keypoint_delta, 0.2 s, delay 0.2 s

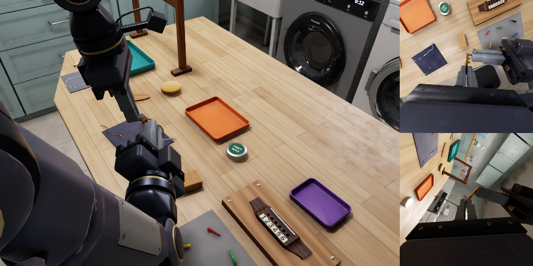R -85 366 424, -8 -1 100, -53 -84 -5, 4. L -122 344 444, 18 98 2, 8 0 -100, 4. Camera 584, -1 66 75, 100 1 0

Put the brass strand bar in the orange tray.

R500501500481497498520500501 L500500500500500505501500496
